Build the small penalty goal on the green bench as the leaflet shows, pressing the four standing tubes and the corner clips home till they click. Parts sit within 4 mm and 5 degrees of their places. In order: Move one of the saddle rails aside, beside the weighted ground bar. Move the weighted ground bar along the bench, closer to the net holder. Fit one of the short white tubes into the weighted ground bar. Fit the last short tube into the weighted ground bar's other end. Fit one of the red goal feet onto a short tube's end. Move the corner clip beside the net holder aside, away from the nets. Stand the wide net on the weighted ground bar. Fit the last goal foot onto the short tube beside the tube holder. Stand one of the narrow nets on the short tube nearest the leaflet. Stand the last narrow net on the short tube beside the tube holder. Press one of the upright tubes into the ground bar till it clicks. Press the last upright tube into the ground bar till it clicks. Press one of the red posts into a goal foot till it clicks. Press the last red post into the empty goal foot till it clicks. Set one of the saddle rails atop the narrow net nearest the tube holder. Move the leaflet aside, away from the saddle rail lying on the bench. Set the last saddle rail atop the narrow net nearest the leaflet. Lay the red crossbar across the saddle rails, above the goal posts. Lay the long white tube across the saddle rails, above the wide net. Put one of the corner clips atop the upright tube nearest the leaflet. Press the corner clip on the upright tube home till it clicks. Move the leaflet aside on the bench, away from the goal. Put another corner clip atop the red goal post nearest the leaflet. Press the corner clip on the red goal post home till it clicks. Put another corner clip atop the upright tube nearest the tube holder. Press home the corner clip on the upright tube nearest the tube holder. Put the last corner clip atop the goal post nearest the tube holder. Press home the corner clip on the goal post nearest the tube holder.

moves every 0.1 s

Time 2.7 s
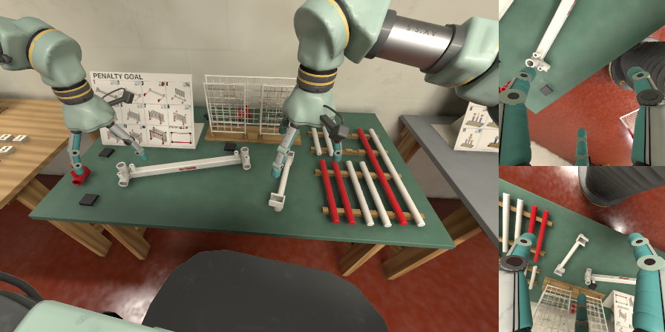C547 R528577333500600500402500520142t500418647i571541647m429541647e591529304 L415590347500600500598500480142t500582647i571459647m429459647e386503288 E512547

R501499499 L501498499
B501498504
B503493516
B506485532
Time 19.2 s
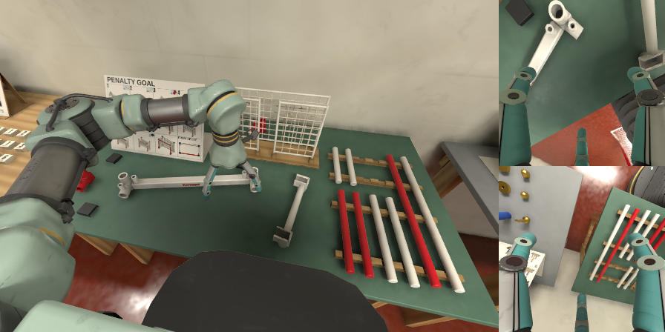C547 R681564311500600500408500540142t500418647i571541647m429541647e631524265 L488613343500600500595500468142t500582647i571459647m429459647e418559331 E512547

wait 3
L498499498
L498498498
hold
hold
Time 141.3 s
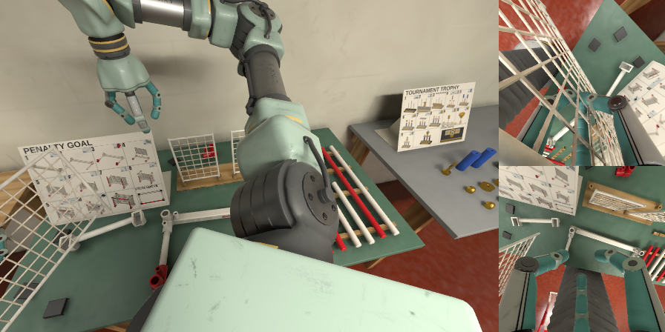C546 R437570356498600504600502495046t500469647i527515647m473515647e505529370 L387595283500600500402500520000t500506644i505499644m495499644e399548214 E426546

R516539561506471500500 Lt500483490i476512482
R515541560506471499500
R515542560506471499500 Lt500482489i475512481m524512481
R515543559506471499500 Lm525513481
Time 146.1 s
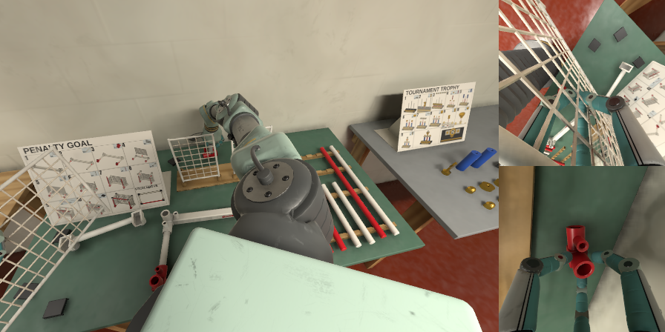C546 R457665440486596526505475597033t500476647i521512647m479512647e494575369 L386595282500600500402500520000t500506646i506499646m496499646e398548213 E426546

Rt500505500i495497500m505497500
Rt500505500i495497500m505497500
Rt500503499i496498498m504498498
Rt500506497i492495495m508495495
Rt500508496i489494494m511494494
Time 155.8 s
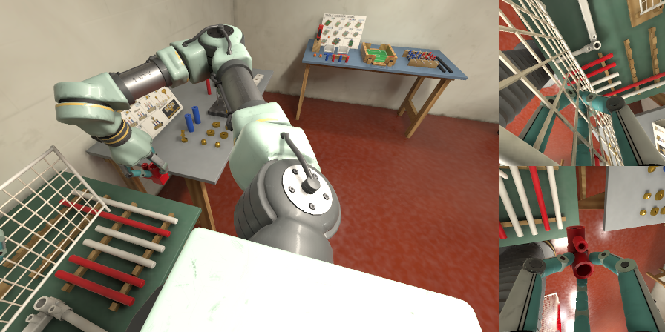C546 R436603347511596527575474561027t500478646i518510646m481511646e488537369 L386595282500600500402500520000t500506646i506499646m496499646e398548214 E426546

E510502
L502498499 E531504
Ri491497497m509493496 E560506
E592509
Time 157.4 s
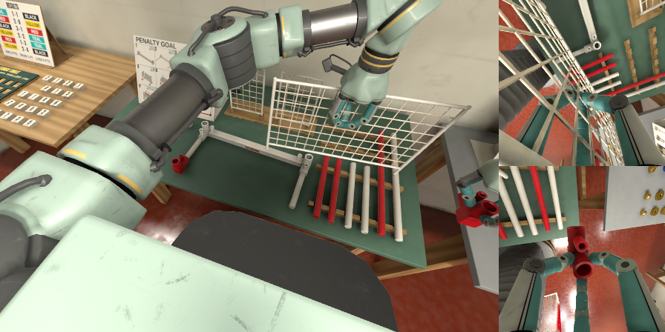C556 R622600291527596488557474422027t500479646i518510646m481511646e641534238 L560592344500600500525500597000t500507643i506499644m496499644e490545336 E519556

Lt500488490i479506484
Li480507484
hold
Lm520507485
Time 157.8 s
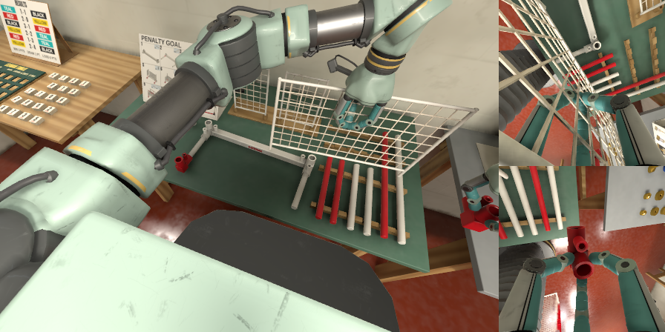C556 R623600288526596487555474421027t500479646i518510646m481511646e641534235 L562592343500600500527500596000t500507642i505498643m495498643e493545336 E520556

R498499499 Lt500486491i480508484m521508484
R489504501 Lt500485491i479509484m522509484
R476511503 Li478510484m522510484
R459521507 Lt500484491
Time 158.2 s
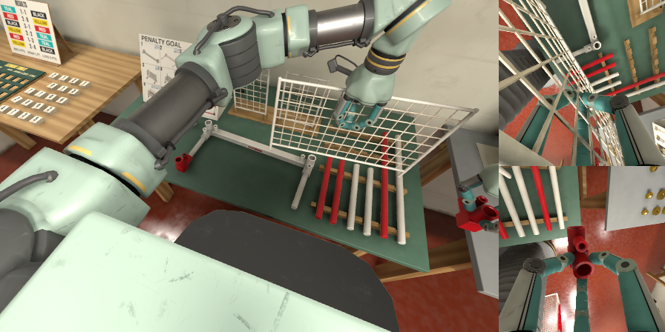C556 R620602289526596487555474421027t500479646i518510646m481511646e641535237 L562592343500600500527500596000t500506643i506498643m496498643e492545336 E520556

R447528509 Lt500484491i477511484m523511484
R438533511 Lm523511483
R435535511 Lt500483490i476512483m524512483
R433536511 Lm524512482
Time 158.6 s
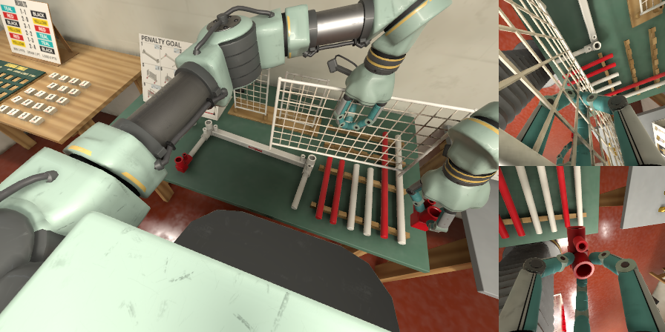C556 R601613293527595487555474421027t500479646i518510646m481511646e636541255 L562592343500600500527500596000t500506644i506499644m496499644e493545336 E520556

R433537510
R433537511501501500500 Lt500482489i475512481
R434536511 Lm524512481
R435535511
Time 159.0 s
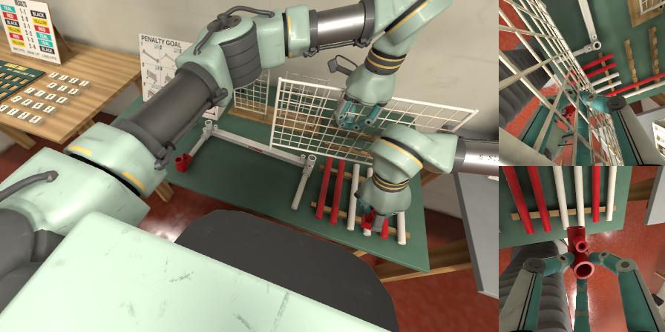C556 R578627297527595487554474420027t500479646i518510646m481511646e623553276 L562592343500600500527500596000t500506645i506499645m496499645e493545335 E520556

R436534510 Lt500481489m524513481
R438534510t499508496i491497496m509494496 Li474513481
R439533510
R440533510 Li474513480
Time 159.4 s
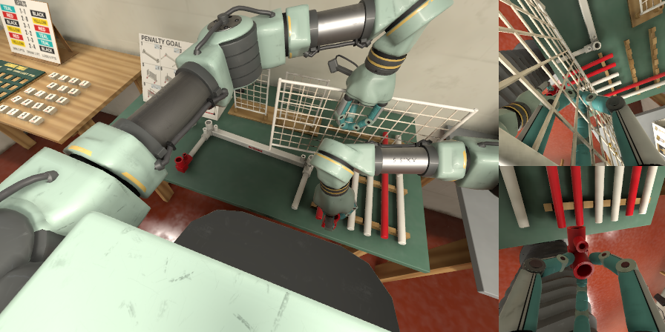C556 R556639301527595487554474420027t500479646i518511646m481511646e605565290 L562592342500600500527500596000t500506645i506499646m496499645e493545335 E520556

R441532509
R446533509e450534516
R453534508
R468534505
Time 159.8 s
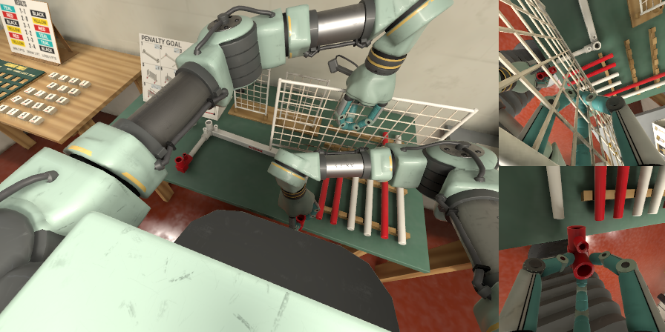C556 R537652304527595487554474420027t500479646i518511646m481511646e587577297 L562592342500600500527500596000t500506646i506499646m496499645e493545335 E520556

R483532502
R495522500
R499510499
hold
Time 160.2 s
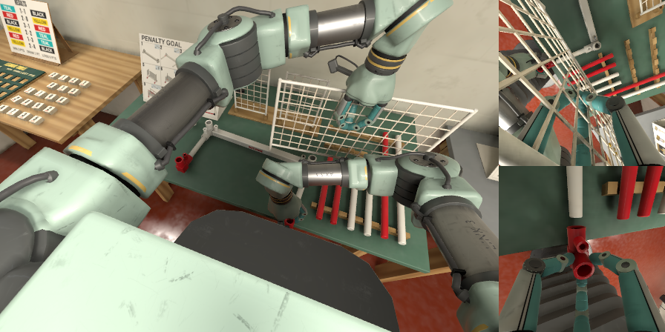C556 R533661305527595487554474420027t500479646i518511646m481511646e581584297 L562592342500600500527500596000t500506646i506499646m496499645e493545335 E520556

R500498499501500500500
hold
hold
R499499499
Rt499507497i492495496m509495496
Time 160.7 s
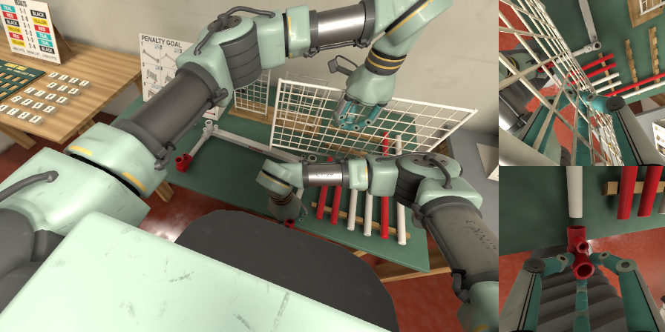C556 R533661305527596488554475420027t500479646i518511646m481511646e582583297 L562592342500600500527500596000t500506646i506499646m496499645e493545335 E520556

R501500501500500501500
R504501505501500502500
R507502508
R506502509501500502500t499507497i492496497m510494496
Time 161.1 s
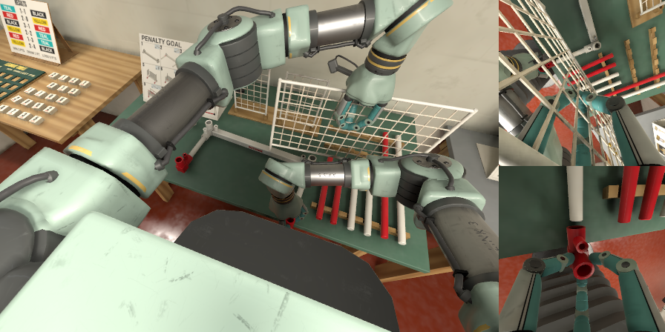C556 R534661307525596489555476420027t500479646i518510646m481511646e583584296 L562592342500600500527500596000t500506646i506499646m496499645e493545335 E520556

R505500509
R503499508
R503499507
hold
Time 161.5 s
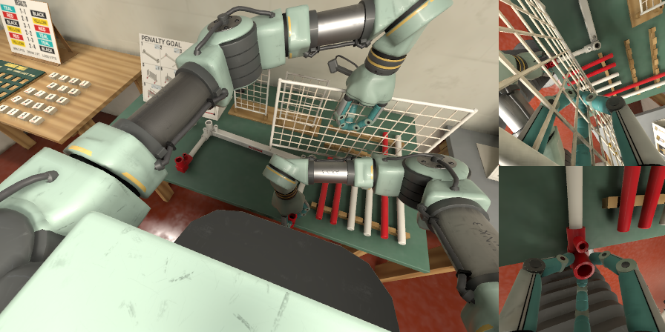C556 R535662310524596489555477420027t500479646i518511646m481511646e584583296 L562592342500600500527500596000t500506646i506499646m496499645e493545335 E520556

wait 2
Rt499506498i493497497m507495497
Rt500502499i497499499m503498499
Rt500499500i501500500m499500500
Rt500498500i502501500m498501500
Rt500497500i503501500m497502500
Rt500496500i503502500m497502500
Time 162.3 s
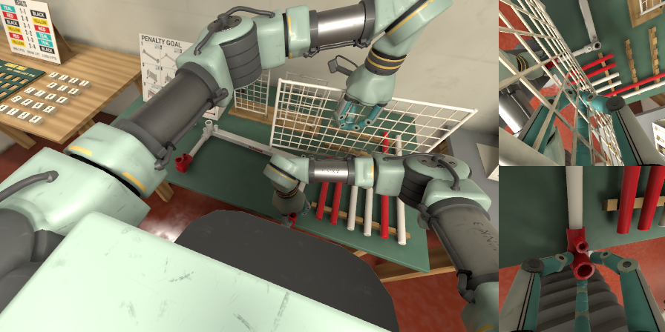C556 R535662310524596489555477420032t500477646i520512646m479512647e584583296 L562592342500600500527500596000t500506646i506499646m496499645e493545335 E520556

Rt500490500i509505500m492505500
hold
hold
Rm497501500
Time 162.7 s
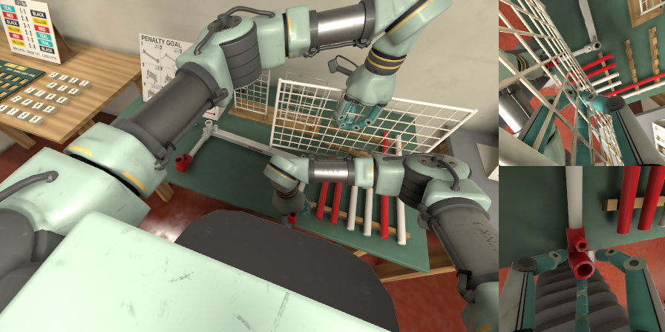C556 R535662310524596489555477420048t500468646i528516646m472516647e584583296 L562592342500600500527500596000t500506646i506499646m496499645e493545335 E520556

Rt500499501
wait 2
R500500499502500505500
R501501499505500511500
R503505498508500517500
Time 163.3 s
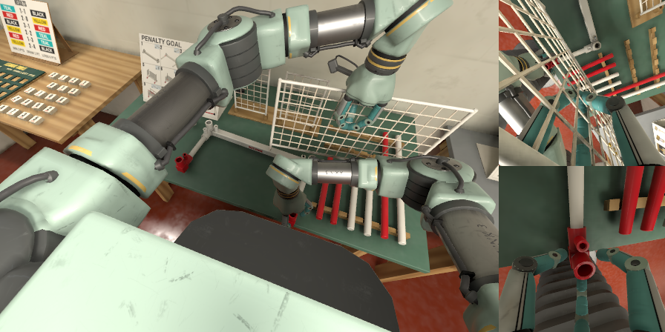C556 R536662310519598491556482419052t500466647i529517646m470517647e588584294 L562592342500600500527500596000t500506646i506499646m496499645e494545335 E520556

R504510498509500520500
R504516500507500515500
R503519503
R502514507502500503500
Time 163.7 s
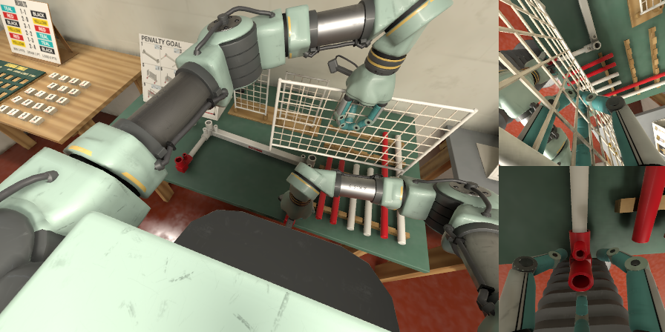C556 R536667311501600499558499418052t500466647i529517646m470517647e598591285 L562592343500600500527500596000t500506646i506499646m496499645e493545336 E520556

R503507510
R504501512
R505499513
R505499513
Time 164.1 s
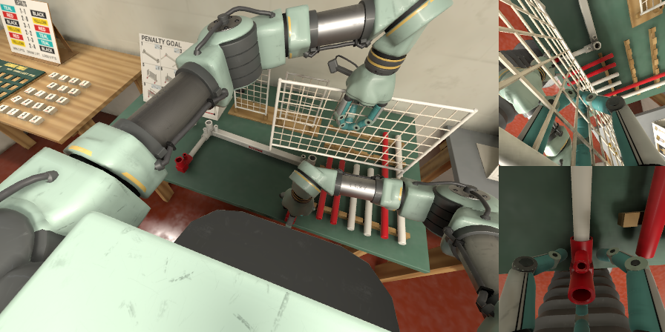C556 R538670314500600500558500418052t500466647i529517646m470517647e598592284 L562592342500600500527500596000t500506646i506499646m496499645e493545335 E520556

R505498512
R503498509
hold
hold
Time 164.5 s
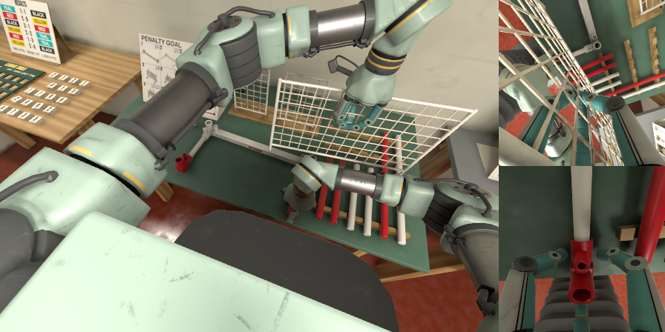C556 R539669318500600500558500418052t500466647i529517646m470517647e598591285 L562592342500600500527500596000t500506646i506499646m496499645e493545335 E520556

R499499499
hold
hold
Rm501499500
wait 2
Rm502500499
R500499499
hold
